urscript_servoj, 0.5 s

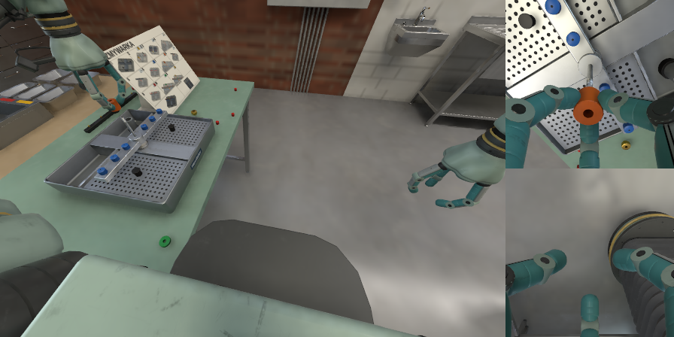R joints 110 70 -102 114 -119 115 35, 410 -382 103, 0 0 -100, -87 50 0, 48, tips 0 -32 147, 28 16 147, -28 16 147. L joints 124 65 -102 82 -135 144 51, 449 484 227, -2 0 -100, 0 100 0, 19, tips 0 17 146, 16 -9 146, -15 -9 146. Torso joints 293. Base. Camera 99 15 472, 62 12 -78, 20 -98 0
servoj([1.9276, 1.2247, -1.7719, 1.9829, -2.0762, 2.0138, 0.6037]) # right
rq_move(169) # right
set_thumb([0.000, -0.032, 0.147]) # right
set_index([0.028, 0.016, 0.147]) # right
set_middle([-0.028, 0.016, 0.147]) # right
servoj([2.1636, 1.1345, -1.7887, 1.4347, -2.3535, 2.5144, 0.8875]) # left
rq_move(222) # left
set_thumb([0.000, 0.017, 0.146]) # left
set_index([0.016, -0.009, 0.146]) # left
set_middle([-0.015, -0.009, 0.146]) # left
set_torso([0.293])
set_base([0.000, 0.000, 0.0000])

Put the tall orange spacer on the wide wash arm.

rq_move(168) # right
set_middle([-0.029, 0.016, 0.147]) # right
servoj([2.0743, 1.1645, -1.7464, 1.4794, -2.3305, 2.4451, 0.9554]) # left
rq_move(248) # left
set_thumb([0.000, 0.001, 0.138]) # left
set_index([-0.005, 0.004, 0.132]) # left
set_middle([0.005, 0.001, 0.135]) # left
set_base([0.000, 0.000, 0.0001])
